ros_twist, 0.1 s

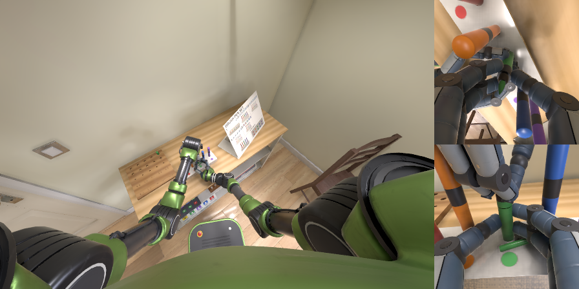R 543 49 65, 88 46 -11, 46 -89 0, 8, tips 0 -13 144, 12 12 146, -12 12 146. L 550 49 110, -10 3 -99, 99 -13 -10, 8, tips 0 13 145, 12 -12 147, -12 -11 146. Base. Camera 103 -11 939, 53 -8 -84, -15 -99 0

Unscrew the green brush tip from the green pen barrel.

right_twist: {linear: {x: 0.000, y: 0.000, z: 0.000}, angular: {x: 0.00, y: 0.00, z: 0.00}}
right_gripper: {position: 0.000}
right_thumb: {thumb_x: 0.000, thumb_y: 0.000, thumb_z: 0.000}
right_index: {index_x: 0.000, index_y: 0.000, index_z: 0.000}
right_middle: {middle_x: 0.000, middle_y: 0.000, middle_z: 0.000}
left_twist: {linear: {x: -0.001, y: 0.007, z: 0.003}, angular: {x: -0.04, y: 0.02, z: 1.13}}
left_gripper: {position: 0.000}
left_thumb: {thumb_x: 0.000, thumb_y: 0.011, thumb_z: 0.002}
left_index: {index_x: 0.000, index_y: 0.000, index_z: 0.000}
left_middle: {middle_x: 0.000, middle_y: 0.000, middle_z: 0.000}
cmd_vel: {linear: {x: 0.000, y: 0.000}, angular: {z: 0.00}}
